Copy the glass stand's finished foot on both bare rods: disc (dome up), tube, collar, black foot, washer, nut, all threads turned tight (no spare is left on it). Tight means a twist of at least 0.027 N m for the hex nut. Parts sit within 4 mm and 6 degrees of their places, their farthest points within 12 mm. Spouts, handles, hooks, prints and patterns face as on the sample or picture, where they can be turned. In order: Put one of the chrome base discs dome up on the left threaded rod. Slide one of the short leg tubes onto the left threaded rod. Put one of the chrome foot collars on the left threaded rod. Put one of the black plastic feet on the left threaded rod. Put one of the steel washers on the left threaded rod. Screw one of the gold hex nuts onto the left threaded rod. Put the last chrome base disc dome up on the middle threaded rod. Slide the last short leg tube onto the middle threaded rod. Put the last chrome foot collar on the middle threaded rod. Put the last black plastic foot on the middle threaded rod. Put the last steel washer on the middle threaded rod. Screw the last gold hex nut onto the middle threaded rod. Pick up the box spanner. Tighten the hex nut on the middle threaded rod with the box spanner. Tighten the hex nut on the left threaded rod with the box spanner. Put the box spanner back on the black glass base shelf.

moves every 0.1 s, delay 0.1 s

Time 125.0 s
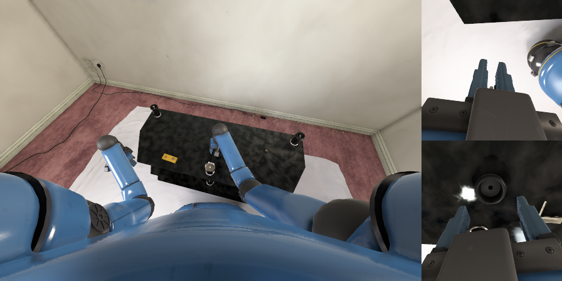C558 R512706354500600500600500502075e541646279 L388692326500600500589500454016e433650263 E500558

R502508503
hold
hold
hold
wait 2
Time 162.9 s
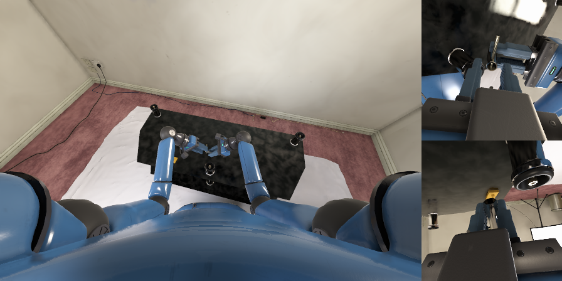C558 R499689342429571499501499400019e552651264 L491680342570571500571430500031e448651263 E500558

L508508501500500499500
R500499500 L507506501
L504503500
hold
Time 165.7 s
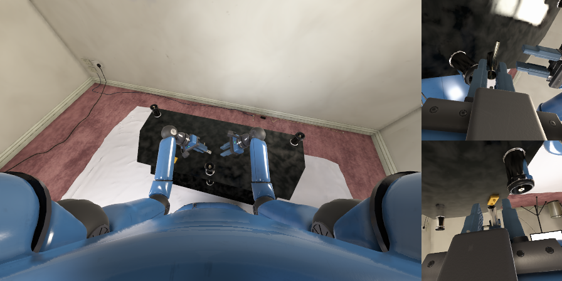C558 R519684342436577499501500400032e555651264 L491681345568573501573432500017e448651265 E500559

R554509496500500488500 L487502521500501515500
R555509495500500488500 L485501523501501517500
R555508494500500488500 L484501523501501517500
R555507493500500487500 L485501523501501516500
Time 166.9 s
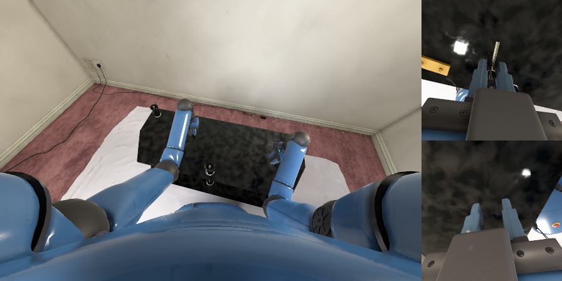C558 R592692333484599500501500400032e564651264 L472682373503600500600497494017e456637295 E500558

R548501490500500489500
R537500492500499491500 L500500500
R525499495500499494500
R513500498500500497500
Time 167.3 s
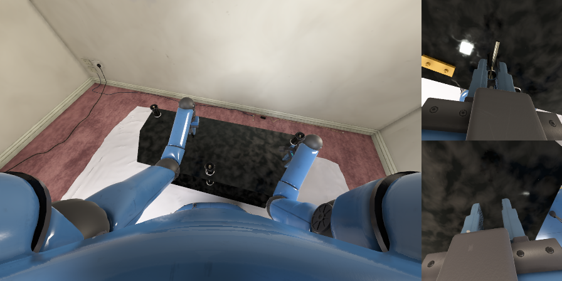C558 R611692329498600500501500400032e568650264 L471682375500600500600500494017e457636297 E500558

R504500499
hold
hold
B500501500
B499504496
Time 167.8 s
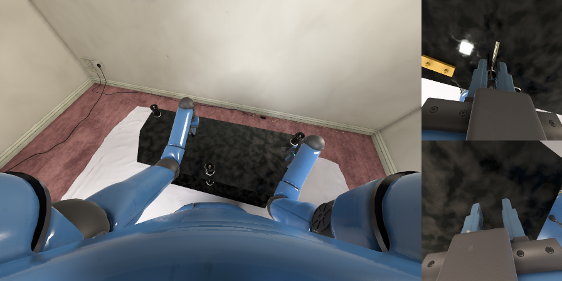C558 R613692329500600500501500400032e568650265 L471682375500600500600500495017e457636297 E500558

B497508490
B494513482
L499499499 B492519475
B490525468
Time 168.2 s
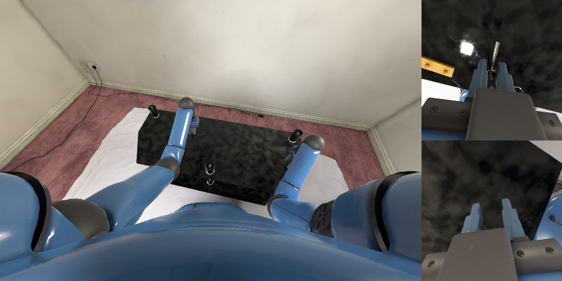C558 R613692328499600500501500400032e569650265 L471682375500600500600500495017e457636297 E500559

B489529461
B488534455
B486538450
B485543444
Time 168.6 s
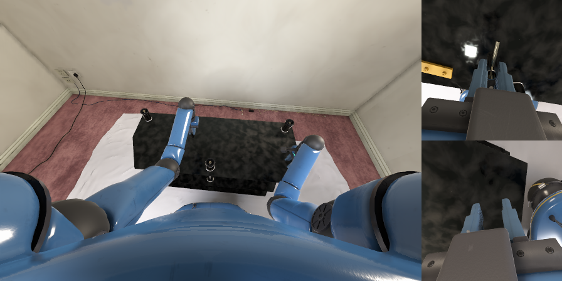C558 R613692328499600500501500400032e569650267 L471682375500600500600500495017e457636297 E500558

B484546439
B483549435
B481552430
B481555427
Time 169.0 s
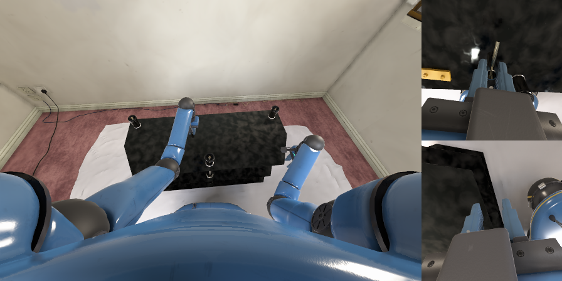C558 R613692328499600500501500400032e568650264 L471682375500600500600500495017e456636297 E500558

B481558425
B480559424
B480559422
B480559421
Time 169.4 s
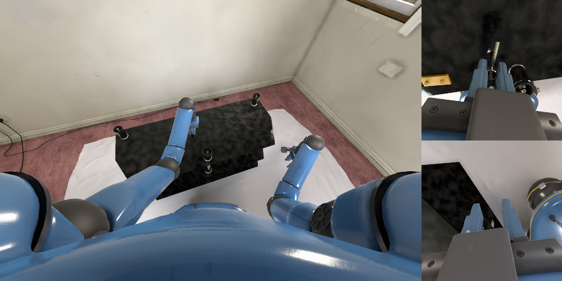C558 R613692329499600500501500400032e570650268 L471682375500600500600500495017e458636297 E500558

B480559422
B480559423
B481558424
B481556427
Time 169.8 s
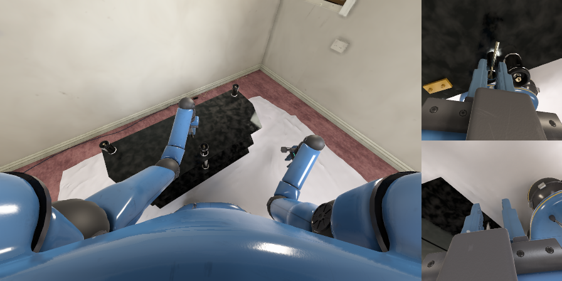C558 R613692329499600500501500400032e570650268 L471682375500600500600500495017e458636297 E500558

B481553430
B482550433
B484547437
B485543442
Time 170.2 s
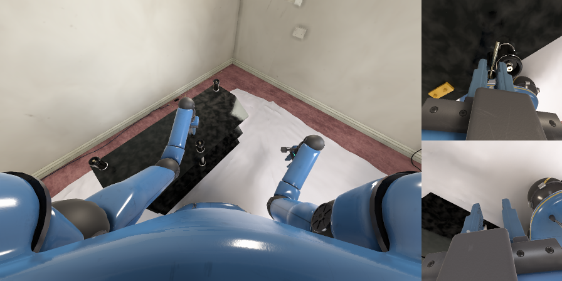C558 R613692329499600500501500400032e570650268 L471682375500600500600500495017e457636297 E500558

B486539447
B487535453
B488531460
B490526466
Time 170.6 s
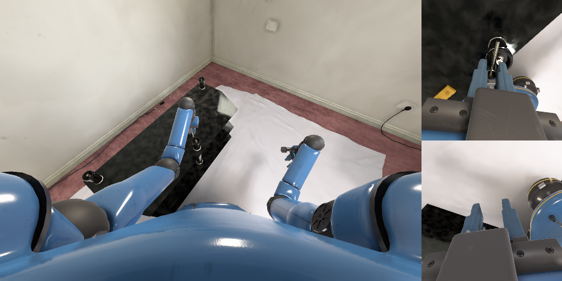C558 R613692329500600500501500400032e569650266 L471682375500600500600500495017e457636297 E500558

B492520473
B494515480
B496509487
B498504494
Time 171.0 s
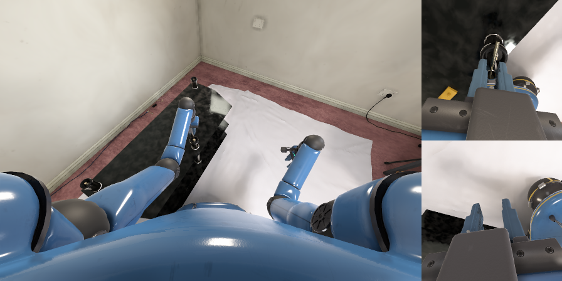C558 R613692329500600500501500400032e569650265 L471682375500600500600500495017e457636297 E500558

hold
hold
hold
hold
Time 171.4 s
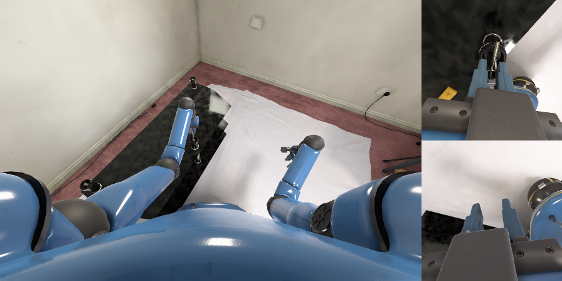C558 R613692328499600500501500400032e568650264 L471682375500600500600500495017e456636297 E500559

L501499504
L501499508500499500500
L502500510
L502500510500499500500
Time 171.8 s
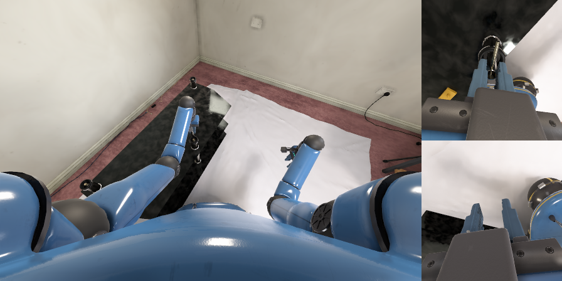C558 R613692329500600500501500400032e568650265 L471682377500600500600500495017e457634299 E500558

L501499507
L500499502
hold
hold
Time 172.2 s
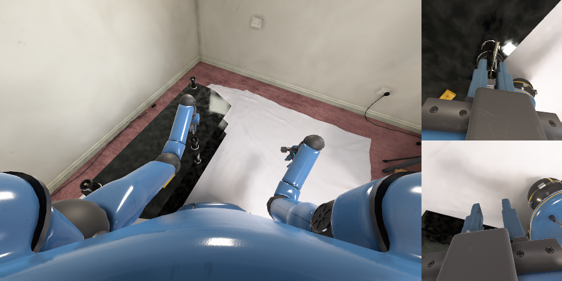C558 R613692329500600500501500400032e568650264 L471682379500600500600500496017e457632301 E500558

hold
hold
L501500500
hold
L501499500
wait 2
L500500490
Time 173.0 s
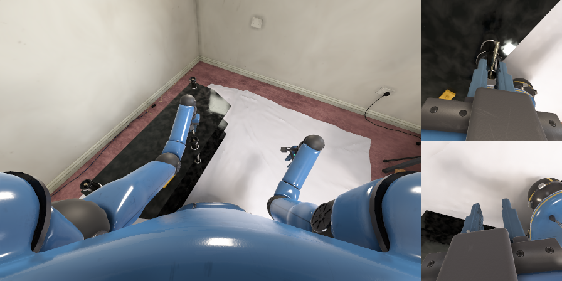C558 R613692329500600500501500400032e568650264 L472682379500600500600500496017e458632301 E500558

L500501480
L500504481
L499506487
L500505493
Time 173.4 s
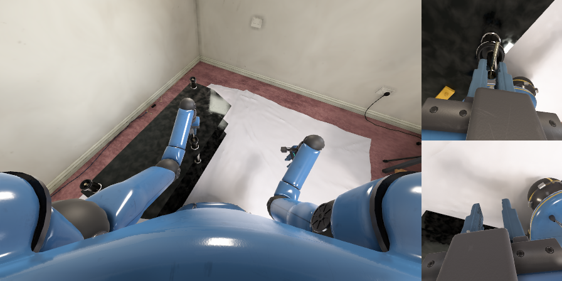C558 R613692329500600500501500400032e568650265 L472683373500600500600500496017e457637295 E500558

L500502497
hold
hold
L500501501
